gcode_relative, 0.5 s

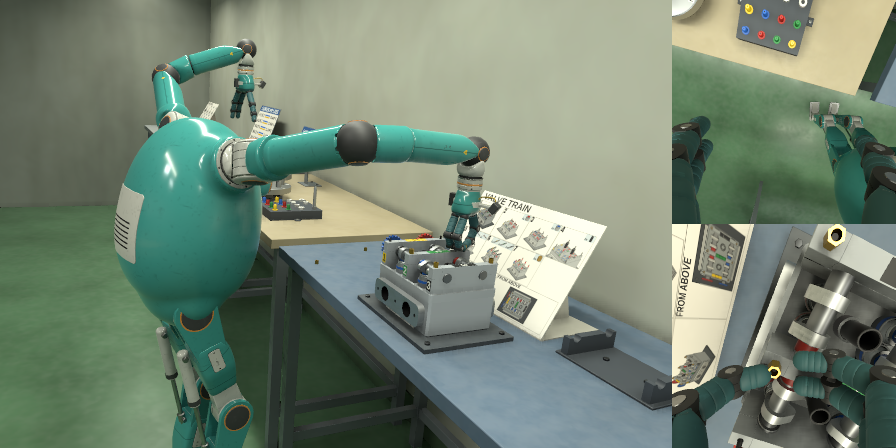R 397 -601 1033, 1 0 -100, -97 -24 -1, 17, tips 0 -19 131, 12 15 130, -12 15 130. L 339 430 1255, 0 0 -100, 0 -100 0, 126, tips 0 75 145, 12 -74 147, -12 -74 147. Base. Camera -639 -1468 1400, 58 77 -24, 81 -59 7

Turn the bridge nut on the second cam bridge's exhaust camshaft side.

T1 G91 G1 X6.2 Y-6.3 Z0.2 A0.0 B0.0 C0.0 S11.4
T1 M100 (thumb) 0.0 2.1 -1.3
M100 (base) 0.3 -0.3 0.0
